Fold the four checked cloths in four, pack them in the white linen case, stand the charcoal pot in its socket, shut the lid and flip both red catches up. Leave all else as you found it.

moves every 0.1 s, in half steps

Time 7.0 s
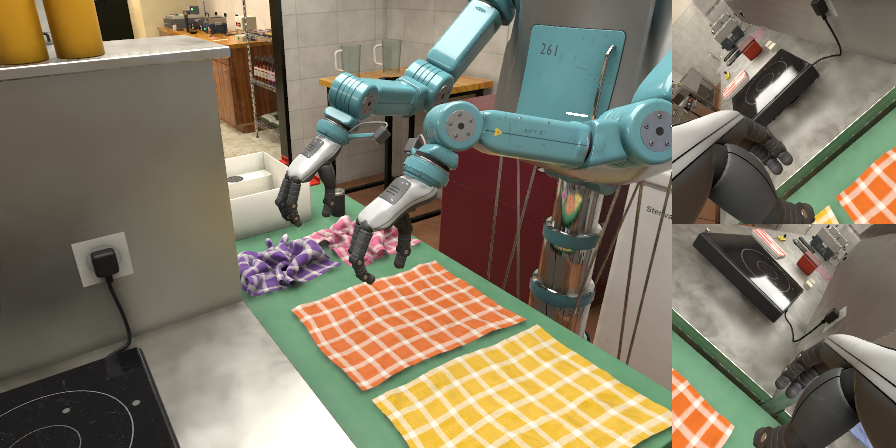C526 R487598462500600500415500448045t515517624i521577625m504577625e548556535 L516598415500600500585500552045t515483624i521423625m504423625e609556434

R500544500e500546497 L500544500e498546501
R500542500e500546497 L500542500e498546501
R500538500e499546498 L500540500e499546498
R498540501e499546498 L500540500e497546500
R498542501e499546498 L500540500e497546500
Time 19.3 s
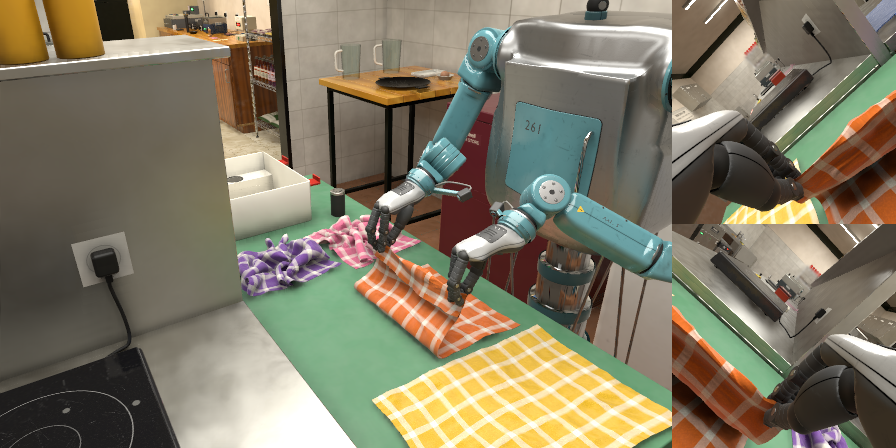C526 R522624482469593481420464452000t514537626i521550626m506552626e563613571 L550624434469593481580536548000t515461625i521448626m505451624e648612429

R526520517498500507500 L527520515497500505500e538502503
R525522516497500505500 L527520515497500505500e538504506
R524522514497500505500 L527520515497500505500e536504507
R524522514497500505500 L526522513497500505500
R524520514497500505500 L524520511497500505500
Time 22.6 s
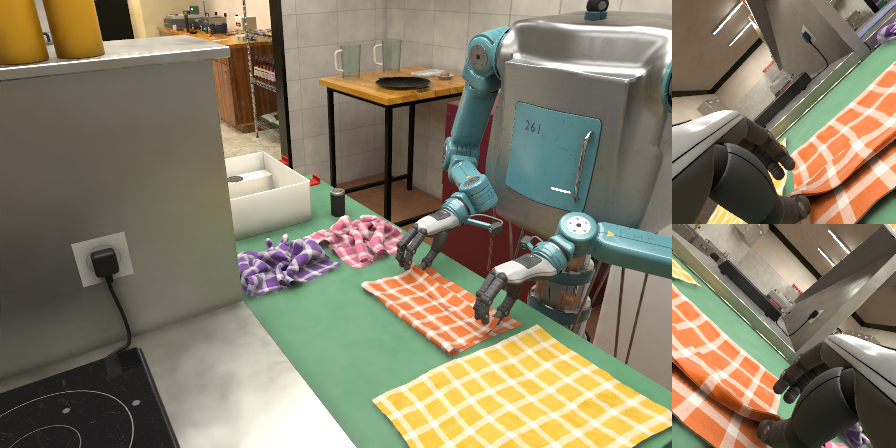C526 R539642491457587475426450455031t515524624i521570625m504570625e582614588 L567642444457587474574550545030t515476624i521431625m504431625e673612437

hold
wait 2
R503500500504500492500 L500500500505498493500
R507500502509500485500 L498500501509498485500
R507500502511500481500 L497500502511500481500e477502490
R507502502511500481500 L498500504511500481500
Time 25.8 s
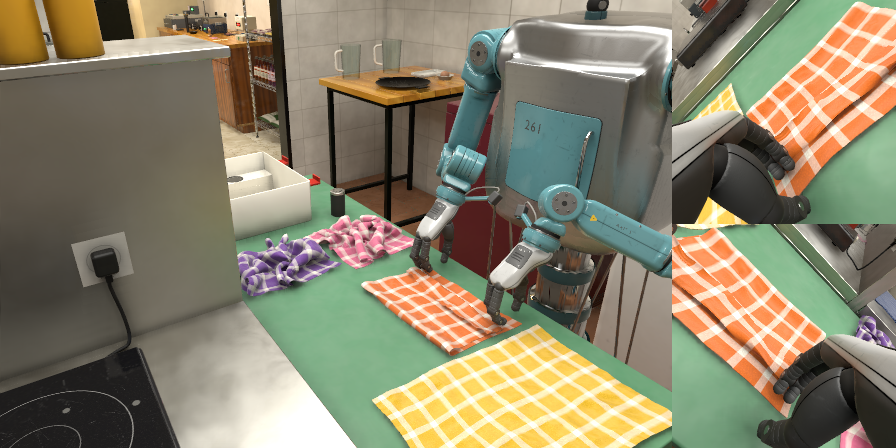C526 R552645499510599506415511449031t515524624i521570625m504570625e577616578 L578645452509599506585489552030t515476624i521431625m504431625e660614436

R515500509 L515500509
R512498509 L512500509
R511498507498500501500 L512498509498500501500
R509494505498500504500e499498508 L511492507497500502500
R509488505498500504500 L509488505498500504500
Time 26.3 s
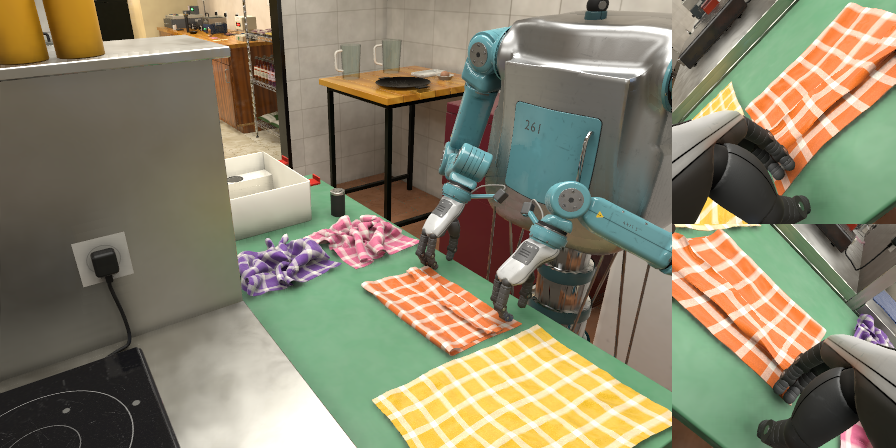C526 R556644501508600505415510449031t515524624i521570625m504570625e579615581 L581644454508600505585490552030t515476624i521431625m504431625e663614437

R509482505498500504500 L508482504498500504500
R509480505498500504500 L508480504498500504500
R507478505498500504500 L507478505497500505500
R504478502498500504500 L505478503
R503484500 L503484500
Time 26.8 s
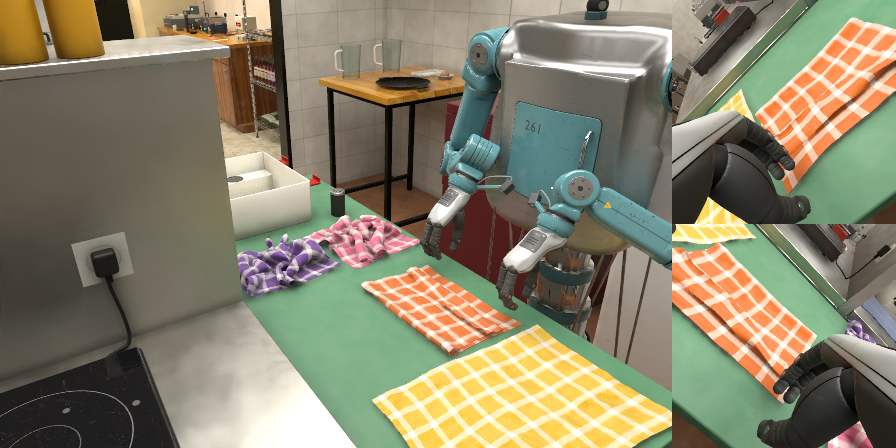C526 R557639502504600503414505448031t515524624i521570625m504570625e580615582 L583639455504600503585495552030t515476624i521431625m504431625e664614437

L500494500
hold
hold
hold
hold
R493500485 L483500501
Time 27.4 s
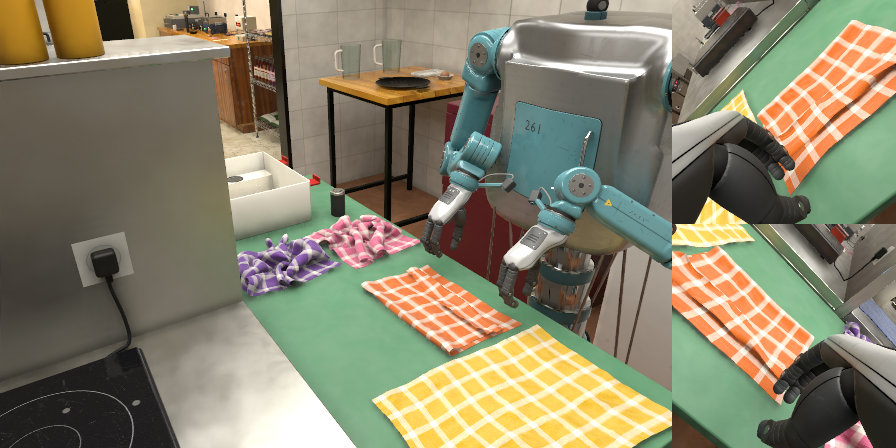C526 R558638502504600503414505448031t515524624i521570625m504570625e580615581 L583638455504600503585495552030t515476624i521431625m504431625e664614437

R488500469500500497500 L467500500502500499500
R486500463502500496500 L460500498e454504500
R486500466 L462500500500500497500
R487502467500500497500 L466500499502500496500
R488502471500500497500 L469500499
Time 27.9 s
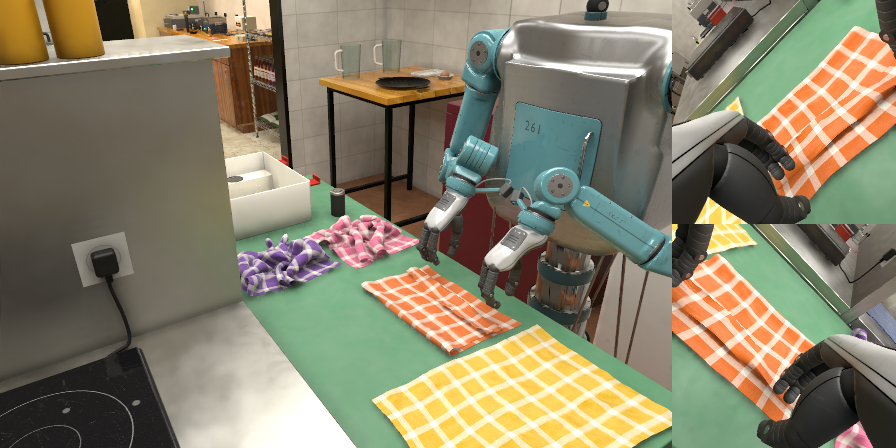C526 R554638493507600504415508449031t515524624i521570625m504570625e577617571 L574638455507600504585492552030t515476624i521431625m504431625e654615438

R487500474502500496500 L470502498502502499500
R487500477 L473502498502502499500
R487502480503498498500 L476502496502500496500
R486504483503500498500 L479502496
R488504484 L481502495500498497500
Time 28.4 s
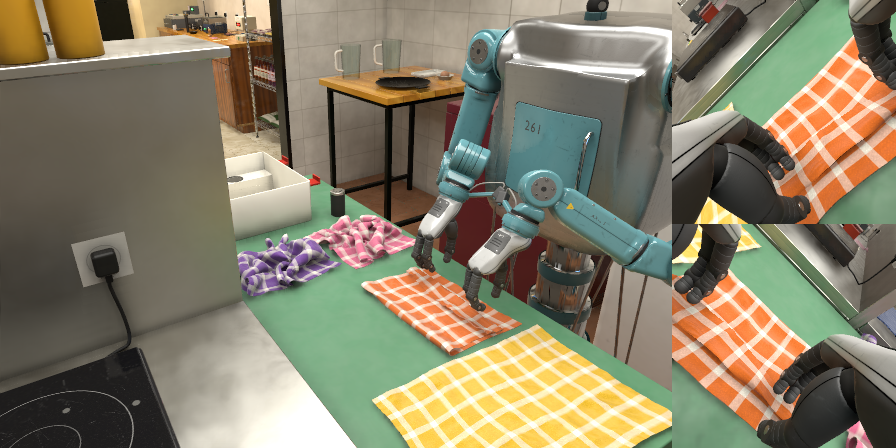C526 R551638488510599505416511447031t515524624i521570625m504570625e575617565 L567638454509599507585489551030t515476624i521431625m504431625e647615438

R487506487503502500500 L483506495
R487516490 L485514494498498497500
R488524491 L488524494
R493528495 L492528496
R497526500 L499528498
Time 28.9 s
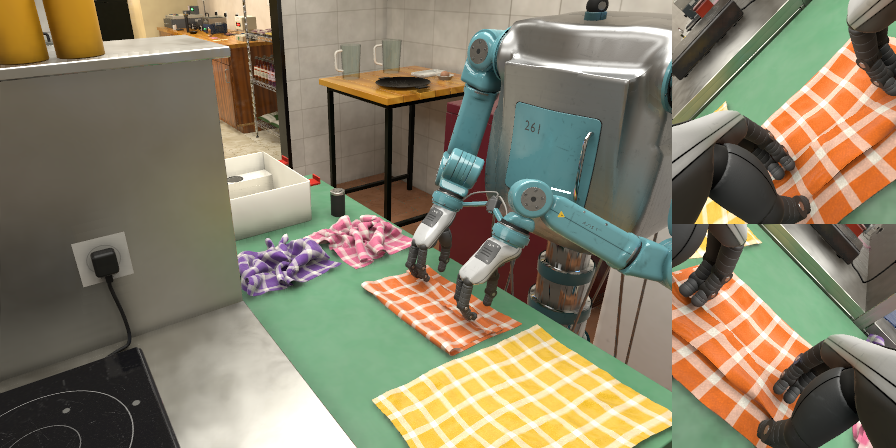C526 R548643485510599505416511447031t515524624i521570625m504570625e574617564 L564643452510599508585487551030t515476624i521431625m504431625e646615438

R500516500 L501518502
R500506500 L501508502
hold
R500500500504502499500
hold
hold
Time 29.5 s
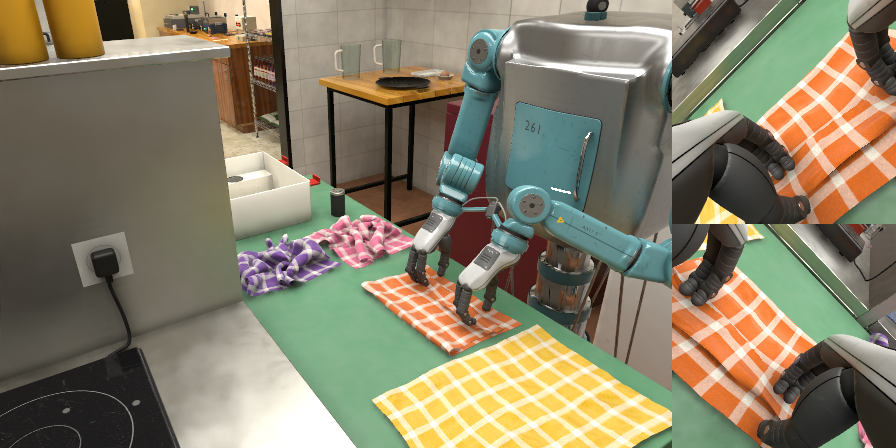C526 R548645485510599505416511447031t515524624i521569625m504570625e575617565 L564645452510599508585487551030t515476624i521431625m504431625e646615439

R504500502 L505502503
R507500502 L507500505
R508500504 L509500505
R509500505e498498501 L511502507
R509500505 L511502507
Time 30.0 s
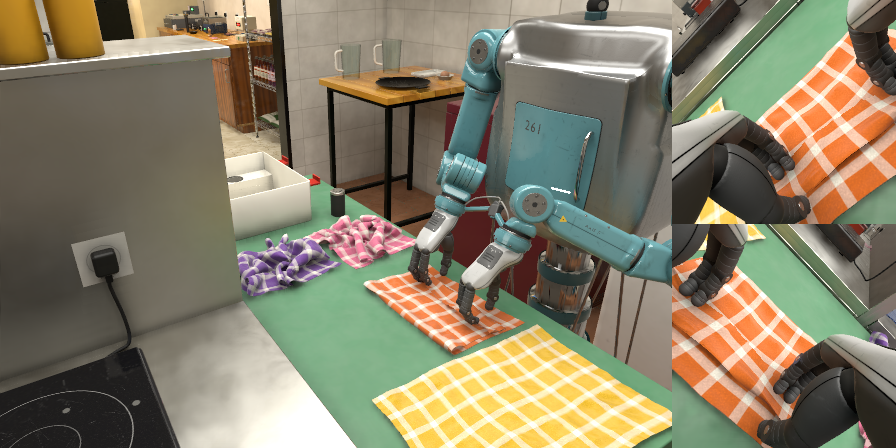C526 R550645486510599505416511447031t515524624i521570625m504570625e575617566 L566645454510599508585487551030t515476624i521431625m504431625e648615439

R509500505 L509500505
R509500505 L509500505
R508500504 L509500505
R508500504 L511502507
R509500505 L511502507
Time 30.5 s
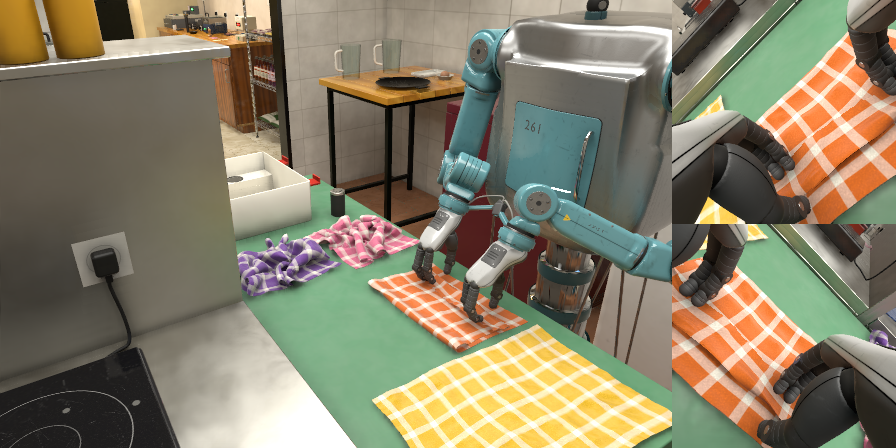C526 R552645487510599505416511447031t515524624i521570625m504570625e576617567 L568645455510599508585487551030t515476624i521431625m504431625e650616440

R509500505m500499500 L509500505
R508500504 L508500507
hold
R503500500
Ri501499501
hold
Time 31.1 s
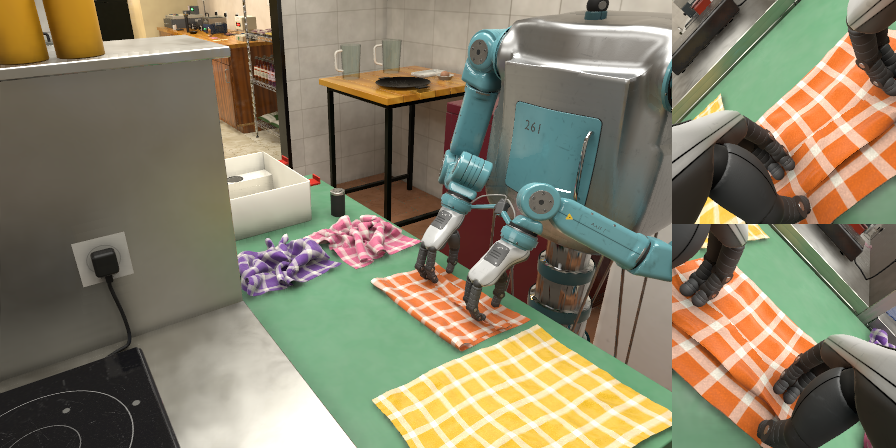C526 R553645488510599505416511447030t515524624i521569625m504569625e577617568 L569645456510599508585487551030t515476624i521431625m504431625e651616440

hold
R500498500i500498500 L503498500496500501500t500501500m500501500
R498484501501504502500t500502500i500496499 L503484498492500503500t500499500
R494468502501506504500t500506499i499494499m500498500 L503472495489500506500t500493499i500504499m500503499
R489470506501506504500t500501500i500498499m500499500 L502472493489500509500t500499500i500501500m500501500
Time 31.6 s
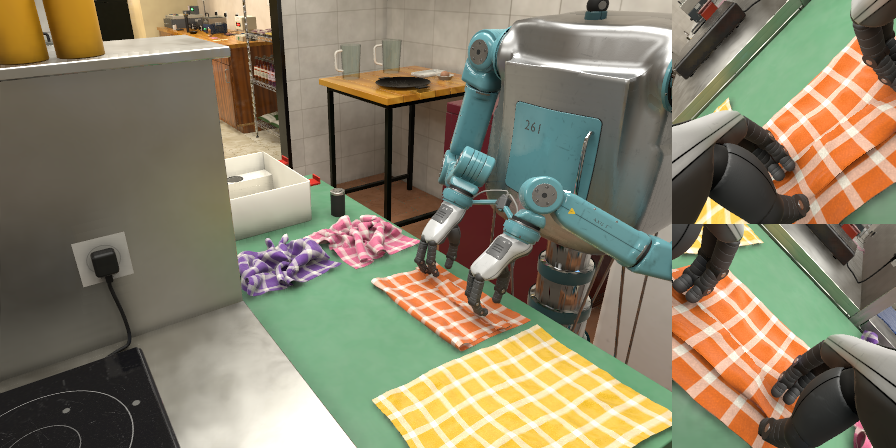C526 R552641489507600504415508448024t515527624i521564625m504568625e577617568 L569641455508600505585490551025t515473624i521433625m504432625e650616440

R485478504501504504500t499500500i500502500m500499500 L500482490491500507500t500494499i500504499m500503499
R478488502t500499500 L495490484492500506500t500501501i500500501m500500501
R472492499501502502500 L491492479494500505500t500498500i500501500m500501500
R466494499i500501500 L487494474495500504500t500503501i500499501m500499501e495494481
R462496497497500502500 L483494472497500505500i500499500m500499500e493494478
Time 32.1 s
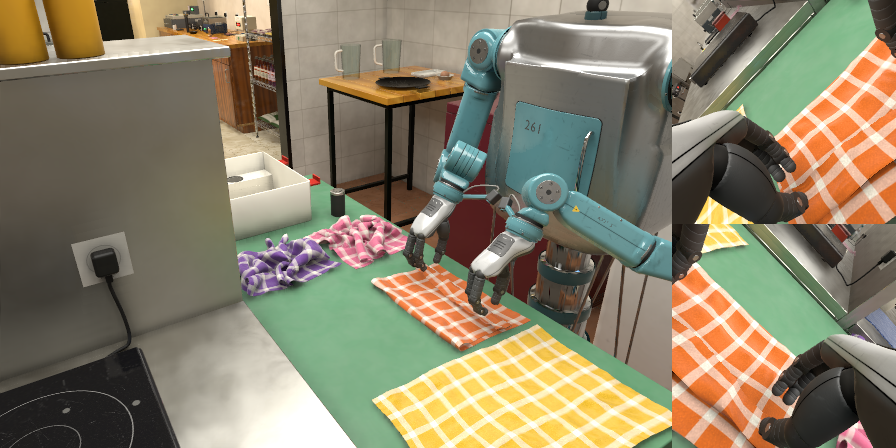C526 R545638489504600504414506449026t515527624i521567625m504567625e574616567 L567638450504600500585497552024t515472624i521433625m504433626e650615437

R458498495498500504500 L481496472
R457498493498500504500 L481496472498500504500
R458496492 L478498472
R460498491498500504500 L479498473497500502500
R460500488 L479498476
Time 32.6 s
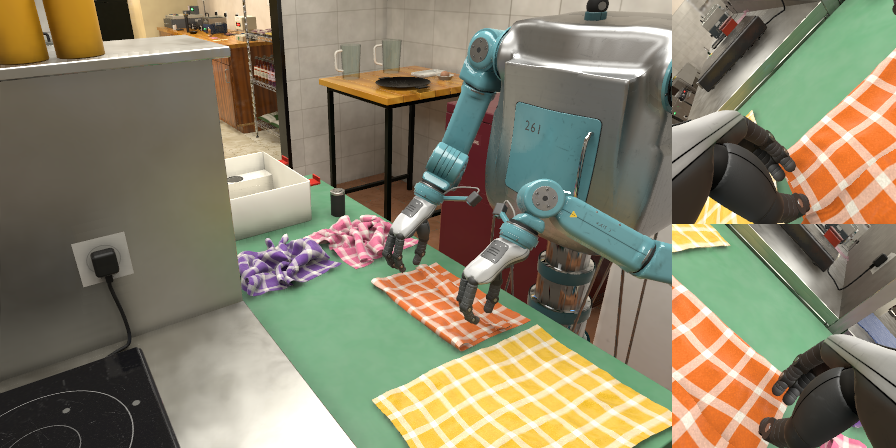C526 R534638487501600502414502449026t515527624i521567625m504567625e568615566 L561638442501600498586500552026t515474625i521433625m504432625e648613433

R463502489 L477500477500500503500
R463504486 L473506475
R462510484e477490490 L471508477
R466514486 L474514480
R474518490 L479518486
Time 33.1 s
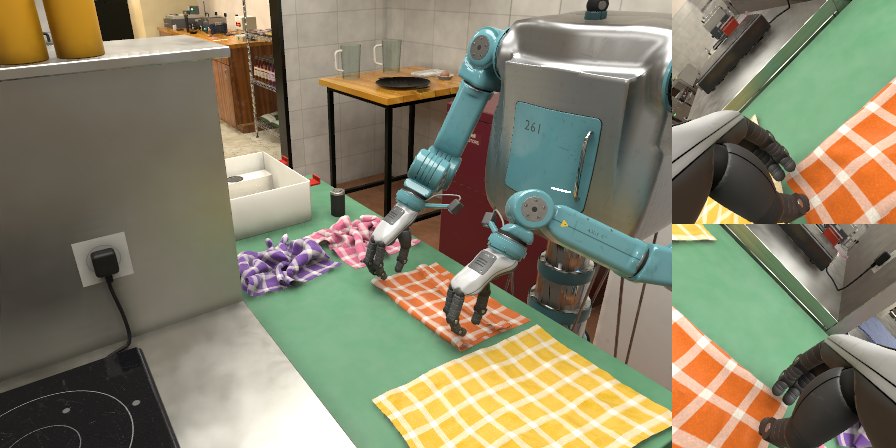C526 R525640483501600502414502449026t515527624i521567625m504567625e563613563 L555640436500600498586501552026t515474625i521433625m504432625e644612431

R487526493498500501500 L488524491
R498530497 L498528497
R501520502 L500522500
R501508502
L500500500
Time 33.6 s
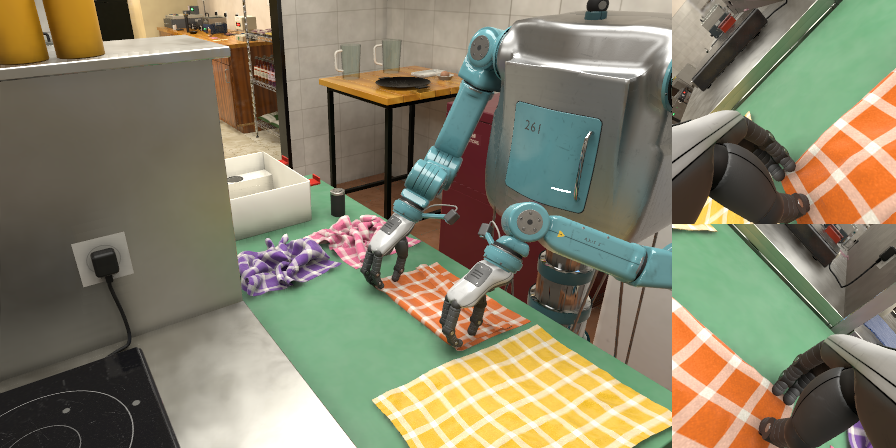C526 R524645482500600501414501449026t515527624i521567625m504567625e564613563 L554645436500600499586501552026t515474625i521433625m504432625e644612432

R500500500
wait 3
R500502500 L500502500
R500504500 L500504500
R500506500 L500506500
R500508500 L500506500
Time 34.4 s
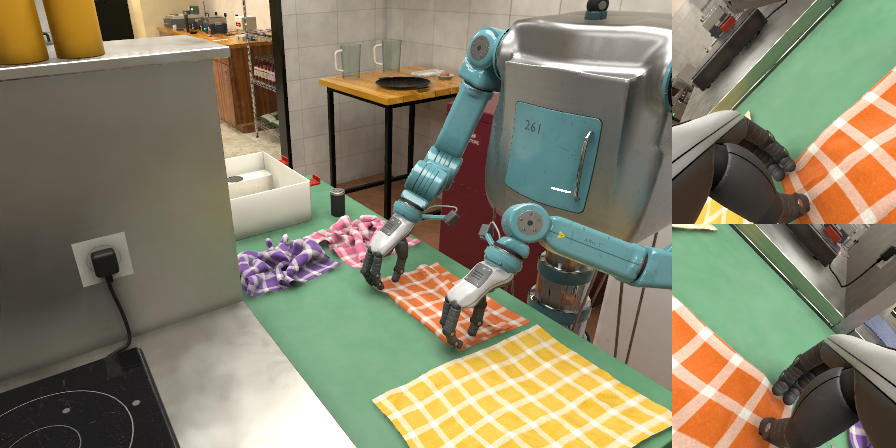C526 R524646482500600501414501449026t515527624i521567625m504567625e564614563 L554645436500600498586501552026t515474625i521433625m504432625e644612432

R500508500 L500506500
R500508500 L500506500
Rt500500501 L500508500
Rm500501501 L500508500
Rt500502500i500499500
Rt501506499i500496500m500498500
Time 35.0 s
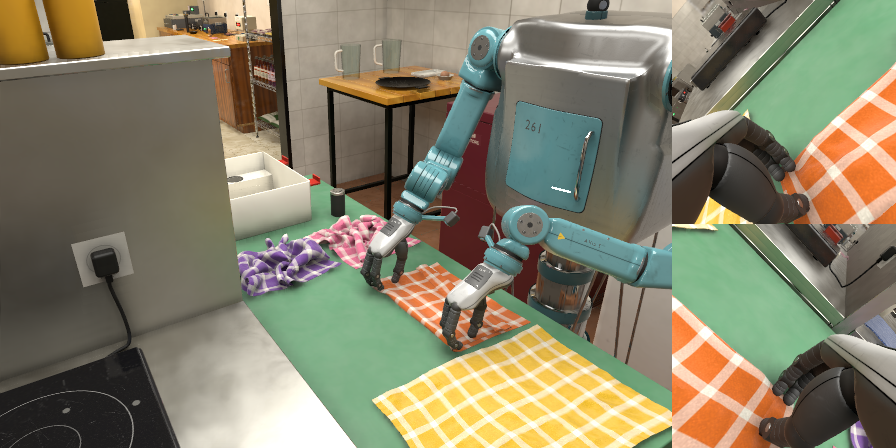C526 R524646482500600501414501449025t515527625i521567625m504567625e564613563 L554646436500600498586501552026t515474624i521433625m504432625e645612432

Rt501505499i500497500 Lm500501500
Rt500503500
hold
Rt500503499i500498499m500499500 Lt500496500i500502500m500503500
R501506502t501514496i499491497m500495499 Lt500495500i500504500m500505500
Rt503525490i499484494m500491497 Lt500495500m500505500
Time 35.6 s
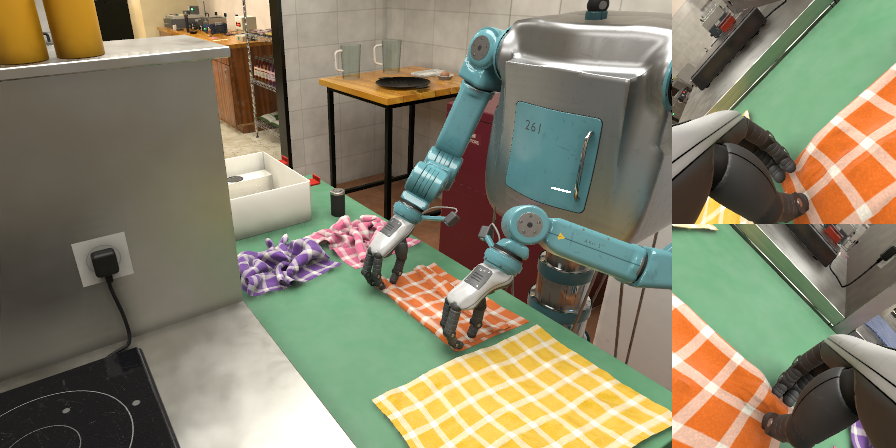C526 R524646482500600501414501449013t515534623i521561624m504563624e564614563 L554646436500600499586501552022t515472625i521435625m504435625e645613432

Rt503527488i499483493m500491496 L502506499t500495500i500504500m500505500
R500504500t502520491i499486495m500493498 L502506499t500495500i500504500m500505500
R500504500m500494498 Lt500495500i500504500m500505500
R498506501t503520490i500485494m500493498 Lt500494500i500505500m500505500
R498506501t503521490i500483494m501493498 L499504498t500494500i500505500m500505500
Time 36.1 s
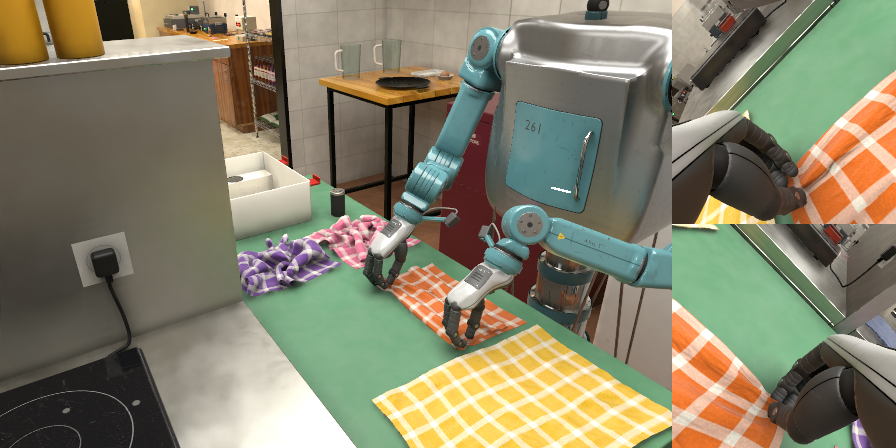C526 R524647482500600501414500449000t516543621i520557623m504557623e564614563 L554646436500600499586501552010t515467625i521440625m504443626e645612432

Ri500483493m501493497 L499506498t500493500i500505500m500506500
Rt503522489i499482493m501492497 Lt500493499i500506500m500506500
Rt503523489 L502506499t500492499i500506500m500506500
Lt500492499i500506499m500506499
Rt504524488i501482492m500492497 Lt500497499i500507498
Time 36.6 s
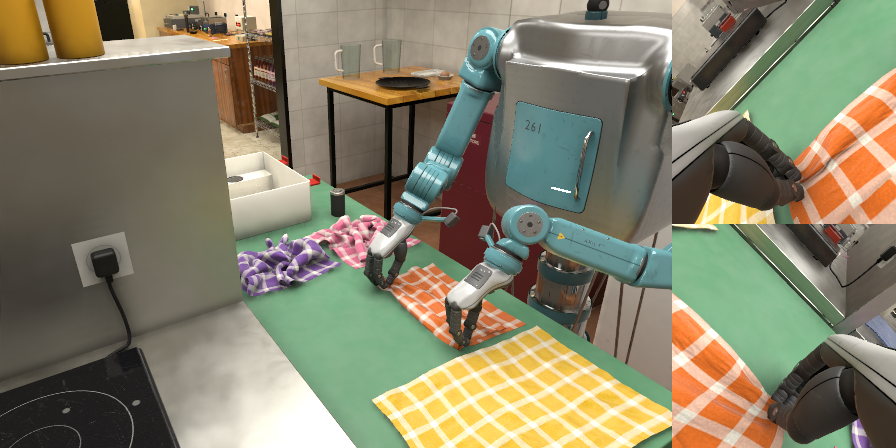C526 R524646482500600501414500449000t515542621i518556624m505555623e564614563 L554646436500600499586501552000t515461626i521447626m504450626e645612432

Lt501489496i499508497
Lt502476490i498515493m501508495
Rt504525488i503481492 Lt504465483i497522489m502512493
Lt505463481i498524488
Rt503525488
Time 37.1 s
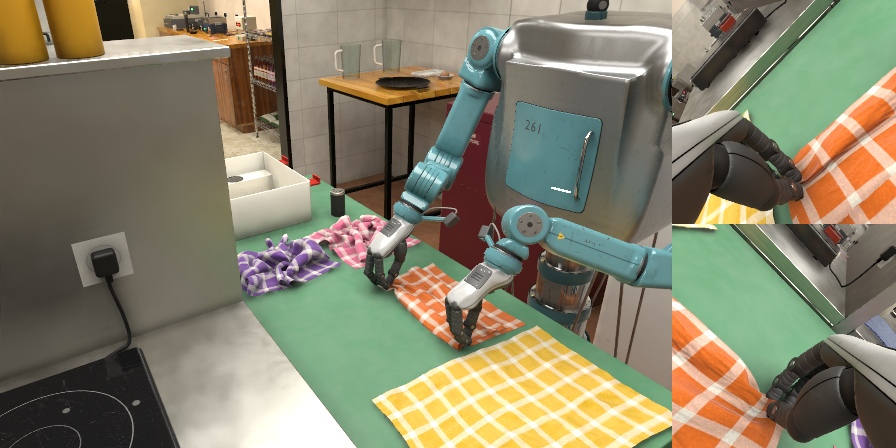C526 R524646482500600501414500449000t516543621i527552623m505554623e564614563 L554646436500600499586501552000t515461625i521448626m502454624e645613432

Rt503525488i493486493m500492497
Ri492488494m500491497
R500506503i495485493
Ri499482491
R498506504t505525487i501481491m501491496
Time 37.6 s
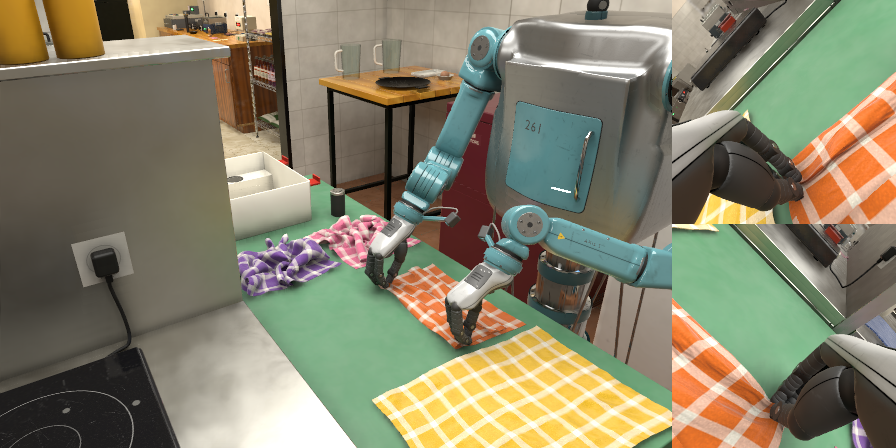C526 R524646482500600501414500449000t513544622i518554624m504554624e564614563 L554646436499600499586501552000t515461625i521448626m503454624e645613432

L500508497
hold
L502506499
hold
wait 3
R501488502 L502488499
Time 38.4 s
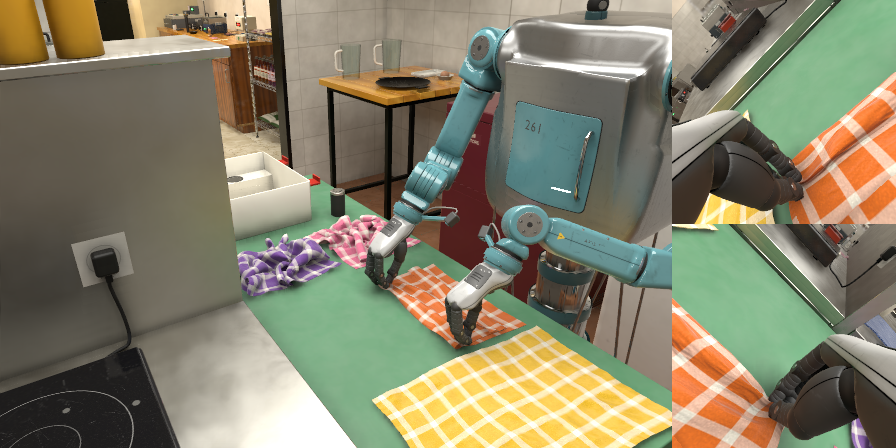C526 R524646482500600501414501449000t514544622i520554624m505554624e564614563 L554646436500600499586501552000t515461625i521448626m503454624e645613432

R501470502 L502470499
R502456499500498500500 L502458499
R503454500 L503456500502500499500
R504456502498498501500 L501456502
R504456502 L501458502500500500500
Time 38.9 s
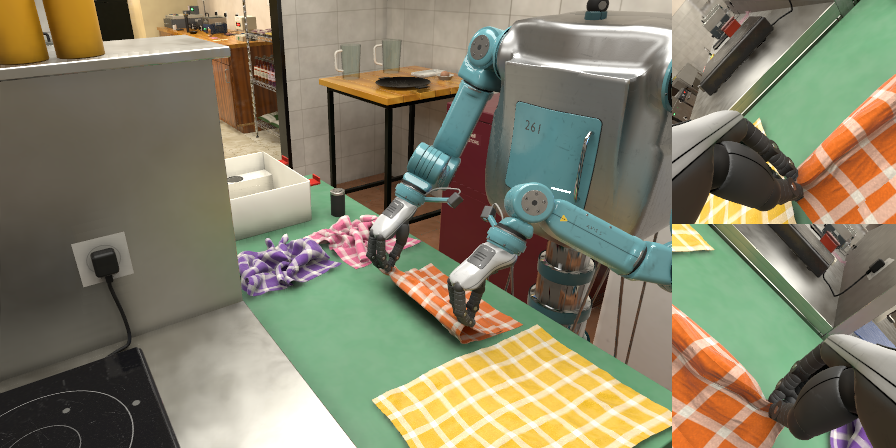C526 R525635483500600500414500448000t514544622i520554624m505554624e562613562 L554635436500600499586500552000t515461625i521448626m503454624e642612431

R504456502497500502500 L504458502498500504500
R504456502497500505500 L505456503497500505500
R505456503497500505500 L505456503497500505500
R507456502497500505500 L505456503497500505500
R507456502497500505500 L505458503497500505500
